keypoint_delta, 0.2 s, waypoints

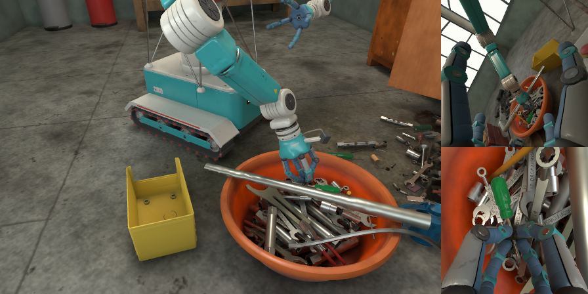R 209 531 631, 37 90 -23, -91 31 -26, 12, tips 0 -13 122, 13 0 122, 0 13 123, -14 0 123. L 210 233 1053, -66 7 -75, -72 25 65, 126, tips 0 73 123, 73 0 123, 0 -73 123, -73 0 123. Camera 646, -2 56 83, 100 3 0

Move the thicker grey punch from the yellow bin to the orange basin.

R500504500489503497511495503t500516490i478500486m500477484r523500485 L500500500
